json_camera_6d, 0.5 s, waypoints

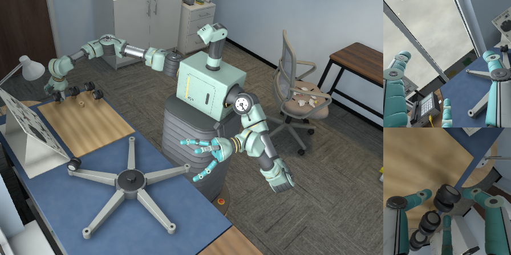R -737 -186 1707, -36 47 81, -57 -80 21, 68, tips 0 -42 146, 36 21 147, -37 21 146. L 3 106 1100, -92 24 -32, -40 -62 68, 142, tips 0 82 147, 71 -41 147, -71 -41 147. Base. Camera 1172, 12 -74 -66
{"right": {"position": [-0.737, -0.186, 1.707], "rotation": [-0.739, 0.383, -0.554, -0.569, -0.796, 0.208], "gripper": 0.068, "thumb": [0.000, -0.042, 0.146], "index": [0.036, 0.021, 0.147], "middle": [-0.037, 0.021, 0.146]}, "left": {"position": [0.003, 0.106, 1.100], "rotation": [0.035, -0.749, -0.662, -0.397, -0.618, 0.678], "gripper": 0.142, "thumb": [0.000, 0.082, 0.147], "index": [0.071, -0.041, 0.147], "middle": [-0.071, -0.041, 0.147]}, "base": [0.000, 0.000, 0.000]}

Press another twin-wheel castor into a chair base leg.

{"right": {"position": [-0.740, -0.172, 1.720], "rotation": [-0.732, 0.387, -0.560, -0.578, -0.789, 0.210], "gripper": 0.068, "thumb": [0.000, -0.042, 0.146], "index": [0.036, 0.021, 0.147], "middle": [-0.037, 0.021, 0.146]}, "left": {"position": [0.004, 0.107, 1.100], "rotation": [0.037, -0.748, -0.663, -0.397, -0.620, 0.677], "gripper": 0.142, "thumb": [0.000, 0.082, 0.147], "index": [0.071, -0.041, 0.147], "middle": [-0.071, -0.041, 0.147]}, "base": [0.000, 0.000, 0.000]}
